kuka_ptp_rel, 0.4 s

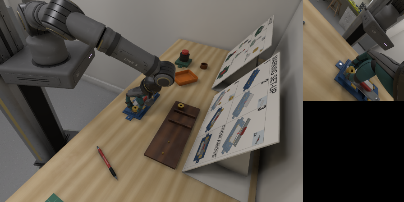R joints 47 71 46 71 -36 92 -156, 427 -144 35, 0 -1 -100, -92 40 -1, 19, tips 13 23 104, 18 53 105, 3 55 105. Torso joints 581. Camera 512 -654 539, -3 74 -67, 100 8 4

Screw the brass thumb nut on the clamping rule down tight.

PTP_REL {A1 15.61, A2 -5.90, A3 1.53, A4 16.02, A5 15.51, A6 -25.24, A7 30.06}
GRIP(3.6)
